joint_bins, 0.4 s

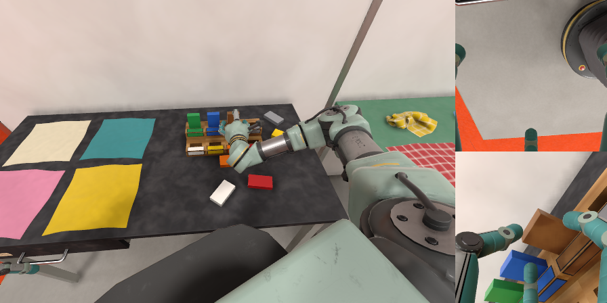R joints 65 47 -105 103 13 -104 -30, 623 -356 946, 90 -42 -14, -13 6 -99, 59, tips 0 -19 147, 41 23 147, -41 23 147. L joints 95 74 -107 122 -123 94 -71, 378 379 951, 0 0 -100, 0 -100 0, 142, tips 0 82 147, 71 -41 147, -71 -41 147. Torso joints 417. Base. Head -28 49. Camera 94 -37 1449, 58 -32 -75, -48 -88 0

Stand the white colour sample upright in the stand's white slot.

119 131 174 179 215 71 133 107 128 128 128 128 128 128 128 128 128 128 128 128 128 128 128 128 255 128 128 128 128 128 128 128 128 128 128 128 128 128 128 128
